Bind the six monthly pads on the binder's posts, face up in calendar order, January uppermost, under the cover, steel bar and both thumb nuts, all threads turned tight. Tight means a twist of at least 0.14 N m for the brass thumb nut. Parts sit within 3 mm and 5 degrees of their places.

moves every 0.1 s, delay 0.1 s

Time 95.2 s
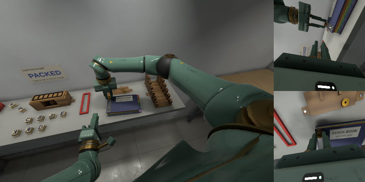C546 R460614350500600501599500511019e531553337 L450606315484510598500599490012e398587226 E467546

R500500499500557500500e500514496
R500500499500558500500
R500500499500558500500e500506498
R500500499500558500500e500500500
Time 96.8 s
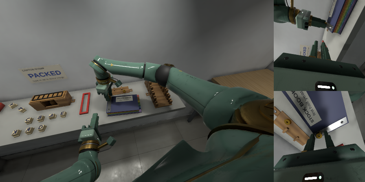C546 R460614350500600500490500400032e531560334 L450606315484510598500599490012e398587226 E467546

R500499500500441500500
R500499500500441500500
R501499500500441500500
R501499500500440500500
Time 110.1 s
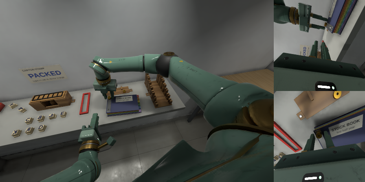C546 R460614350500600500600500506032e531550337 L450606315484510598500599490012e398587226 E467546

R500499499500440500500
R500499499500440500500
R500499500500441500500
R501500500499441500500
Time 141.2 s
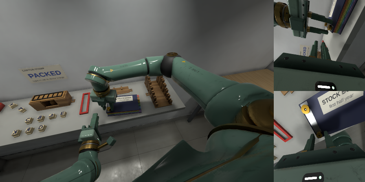C546 R463614331500600499600500503032e534550338 L450606315484510598500599490012e398587226 E467546

R500499499500440500500
R500499499500440500500
R500499500500441501500
R500499500500441501500
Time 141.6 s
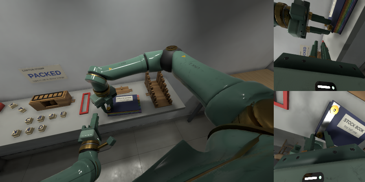C546 R463614330500600499560500580032e533545338 L450606315484510598500599490012e398587226 E467546

R501499500500440501500
R500499499500441500500
R500499500500441500500
R500500500500440500500
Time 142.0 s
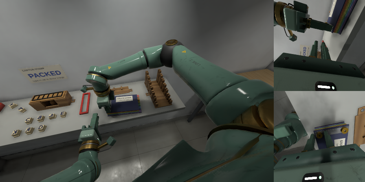C546 R463614330500600499476501597032e531539338 L450606315484510598500599490012e398587226 E467546

R501500500500440501500e499494500
R501499499500440501500
R500499500500440500500
R500499499500440500500
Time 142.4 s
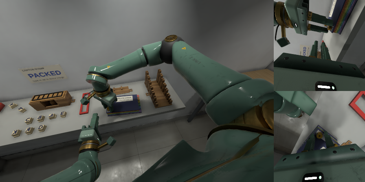C546 R463614331500600500409500541032e531536338 L450606315484510598500599490012e398587226 E467546

R500500499500440500500
R501500500500441500500
R500499500500445500500
R500499500500466500500
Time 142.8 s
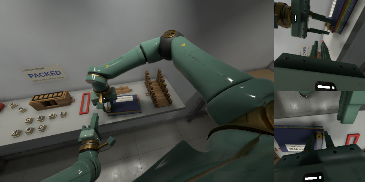C546 R463614331500600500411500454032e529532338 L450606315484510598500599490012e398587226 E467546

R500499500500488500500
hold
hold
R501500499500506500468
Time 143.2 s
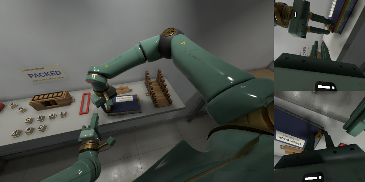C546 R463614331500600499429500429032e529531337 L450606315484510598500599490012e398587226 E467546

R501500499500515500500
R500499499500534500500
R500499500500551500500
R500499500500558500500
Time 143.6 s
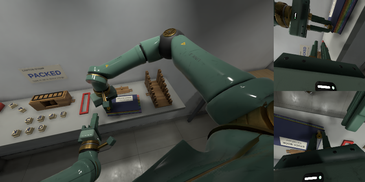C546 R463614330500600500413500450018e529532338 L450606315484510598500599490012e398587226 E467546

R500499500500559500500
R500499500500560500500
R500499499500560500500
R501499499500560500500
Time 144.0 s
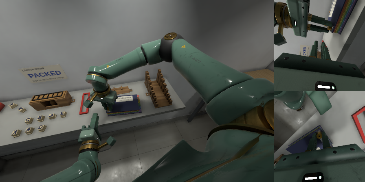C546 R463614331500600500406500535018e530535338 L450606315484510598500599490012e398587226 E467546

R501499499500559500500
R500499499499559500500e504514501
R500499499499560500500
R500499499500560500500
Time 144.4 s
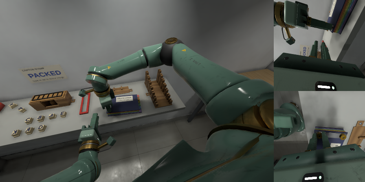C546 R463614330500600500469500595018e532539338 L450606315484510598500599490012e398587226 E467546

R500499499500559500500
R500499499499559500500
R500499499499560500500
R500499499500560500500
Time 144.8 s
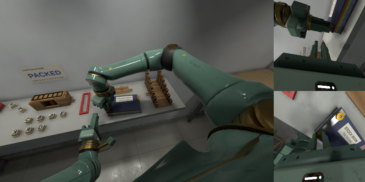C546 R463614330500600500555500584018e533544338 L450605315484510598500599490012e398587226 E467546

R500499499500560500500
R500499499499560500500
R500499499499560500500
R500499499499559499500
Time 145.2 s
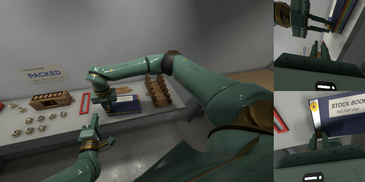C546 R463614330500600500600501509018e534550338 L450605315484510598500599490012e398587226 E467546

R500499499500559499500
R500499499500560500500
R500499499500559500500
R499499499499559500500
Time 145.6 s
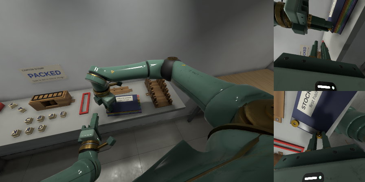C546 R463614330500600500569500427018e535556337 L450605315484510598500599490012e398587226 E467546

R499499499499555500500
R500499499500535500500
R500499499500512500500
hold
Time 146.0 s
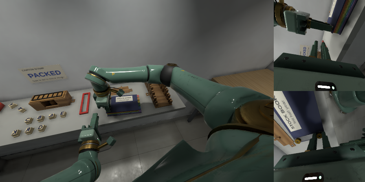C546 R463614330500600500502500400018e535561335 L450605315484510598500599490012e398587226 E467546

hold
R500499499500494500514
R500499499500484500500
R501499500500466500500
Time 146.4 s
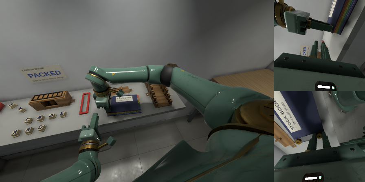C546 R463614330500600500504500400031e535561335 L450605315484510598500599490012e398587226 E467546

R501500500500450501500
R501500500500442501500
R500499500500440500500
R500499500500440500500
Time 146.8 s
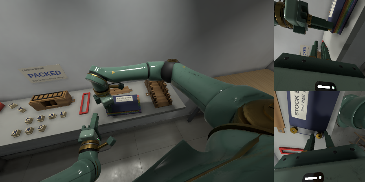C546 R463614330499600500564500423032e535556337 L450605315484510598500599490012e398587226 E467546

R500499499500440500500
R500499499500441501500
R500499500500441501500e499490501
R501500500500440500500
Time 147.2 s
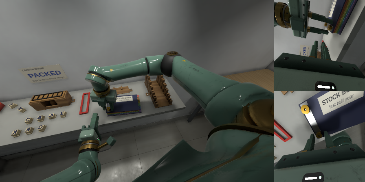C546 R463614330500600499600500503032e534549338 L450605315484510598500599490012e398587226 E467546

R500500500501440501500
R500499499500440501500
R500499500500440500500
R500499500500440500500
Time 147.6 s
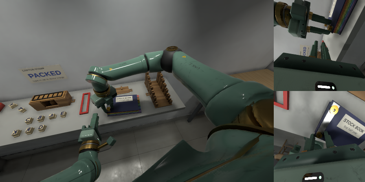C546 R463614330500600499560501580032e533545338 L450606315484510598500599490012e398587226 E467546

R501499499500440501500
R501499499500441501500
R501500500500441500500
R500500500500440500500
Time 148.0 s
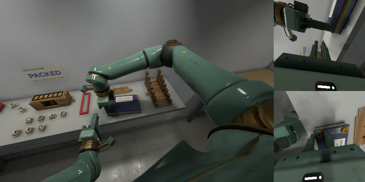C546 R463614330500600499475500597032e532540339 L450606315484510598500599490012e398587226 E467546

R500499500500441501500
R500499499500441501500
R500499499500440500500
R500500500500440500500
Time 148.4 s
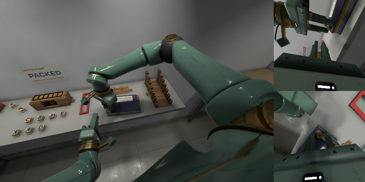C546 R463614330499600499409500541032e531535338 L450606315484510598500599490012e398587226 E467546

R500499500500441500500
R501499500500440500500
R501499500500444501500
R500500499500466500500
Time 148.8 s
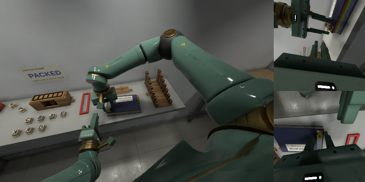C546 R463614331500600499412500453032e529532338 L450606315484510598500599490012e398587226 E467546

R500500500500488500500
hold
hold
R500499499500507500468
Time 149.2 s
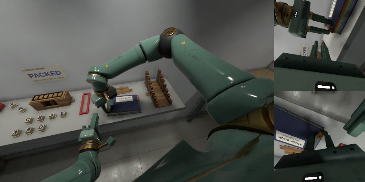C546 R463614331500600499430499428032e529531338 L450606315484510598500599490012e398587226 E467546

R500499499501516500500
R501499499501533499500
R501499500500550499500
R501499500500558500500
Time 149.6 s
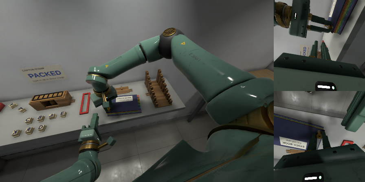C546 R463614330500600500414500449018e529531338 L450606315484510598500599490012e398587226 E467546

R501500500500560500500e505512502
R501500500500560500500
R501500499500560500500
R501500499500560500500
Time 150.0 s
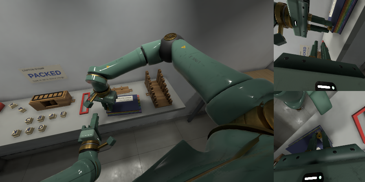C546 R463614330500600500406500534018e530535338 L450606315484510598500599490012e398587226 E467546

R501500499500560500500
R501500499500560500500
R501500499500559500500
R500500499500559500500
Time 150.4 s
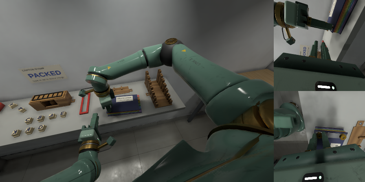C546 R463614330500600500469500595018e532539338 L450606315484510598500599490012e398587226 E467546

R500500499499559500500
R500499499499560500500
R500500499500560500500
R500500499500559500500
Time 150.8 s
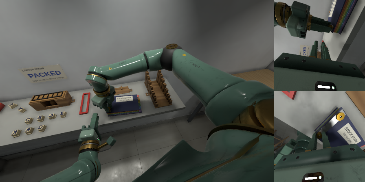C546 R463614331500600500555500584018e533544338 L450606315484510598500599490012e398587226 E467546

R500499499500559500500
R500499499500559500500
R500500499499559500500
R499500499499560500500
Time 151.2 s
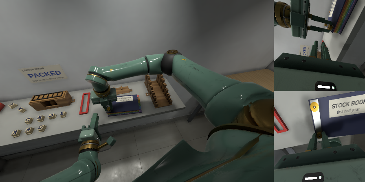C546 R463614331500600500600500510018e534549338 L450606315484510598500599490012e398587226 E467546

R499499499500559500500
R499499499500559500500
R499500499500559500500
R499500499500560500500
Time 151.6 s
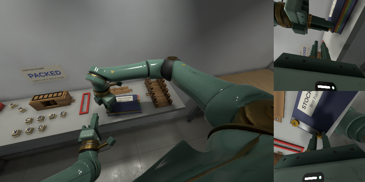C546 R463614331500600500570500428018e535555337 L450606315484510598500599490012e398587226 E467546

R499499499499556500500
R499499499499534501500
R500499499500512501500
hold
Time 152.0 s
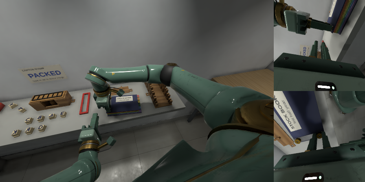C546 R463614331500600500503500400018e535561335 L450606315484510598500599490012e398587226 E467546

hold
R500499499500493500514
R499499499500484500500
R499499499500466500500
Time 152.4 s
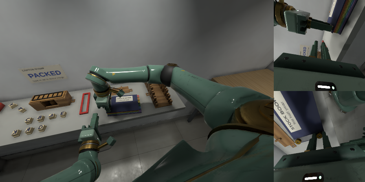C546 R463614330500600500505500400032e535561335 L450606315484510598500599490012e398587226 E467546

R500500499500450500500
R501500500500442500500e500489503
R501499500500441500500
R500499500500440501500
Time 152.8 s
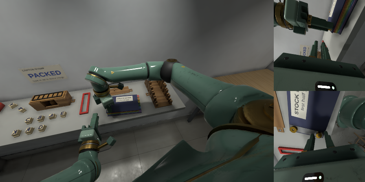C546 R463614330500600499565499424032e534556336 L450606315484510598500599490012e398587226 E467546

R500500500500440501500
R500500500500440500500
R500499500500441500500
R500499499500441501500
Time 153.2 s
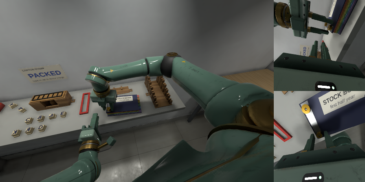C546 R463614330500600499600500504032e534550338 L450606315484510598500599490012e398587226 E467546

R501499499500440501500
R501499500500440500500
R500499500500441500500
R500499500500441501500
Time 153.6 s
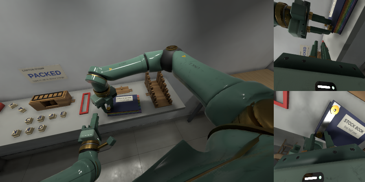C546 R463614330500600499559500581032e532544338 L450606315484510598500599490012e398587226 E467546

R500499499500440501500
R501500499500440500500
R500499500500441500500
R500499500500441500500
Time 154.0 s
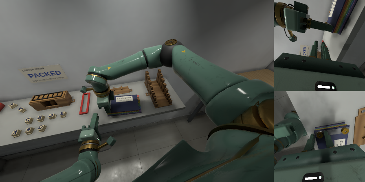C546 R463614330500600500473500596032e531539338 L450606315484510598500599490012e398587226 E467546

R500499500500440500500
R500500499499440500500
R500500499499440500500
R500499500500440501500
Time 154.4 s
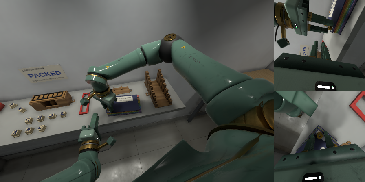C546 R463614330500600500408501540032e530535338 L450606315484510598500599490012e398587226 E467546

R501499500500441501500
R501499500500440500500
R500500500500444500500
R500500499500466500500
